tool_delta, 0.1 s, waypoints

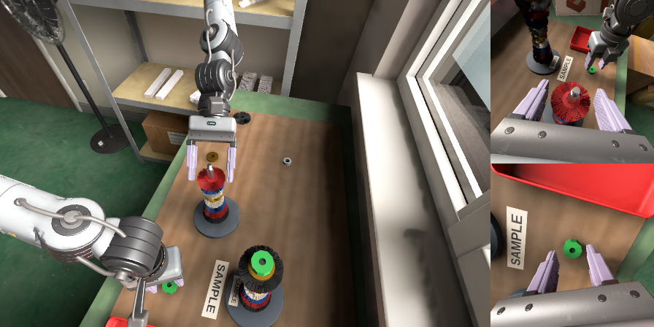R -156 560 133, 0 100 0, -97 0 -24, 45. L -65 412 307, -4 64 -77, -100 0 5, 72. Base. Camera 615, 2 77 64, 100 -2 0

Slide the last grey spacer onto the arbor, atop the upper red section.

R499500499500500499500 L494496485500500500500 B500500500
